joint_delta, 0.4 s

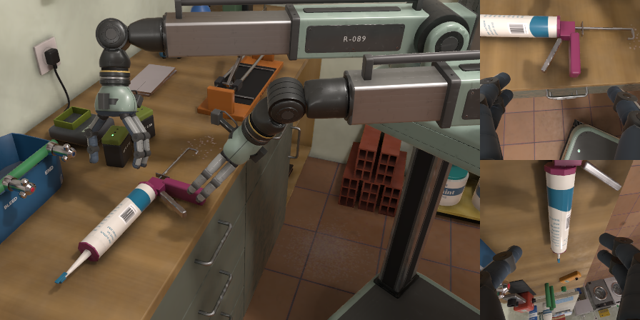R joints 38 90 225 27 -87 -154, 635 -490 147, 32 33 -89, -45 88 16, 95, tips 0 -57 145, 12 56 147, -12 56 146. L joints -43 86 129 18 -55 58, 504 -333 130, 21 -54 -82, -93 -36 -1, 120, tips 0 69 145, 12 -68 146, -12 -68 146. Torso joints 715. Camera 981 255 703, -55 -60 -58, -74 68 1

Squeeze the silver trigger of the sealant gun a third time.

done
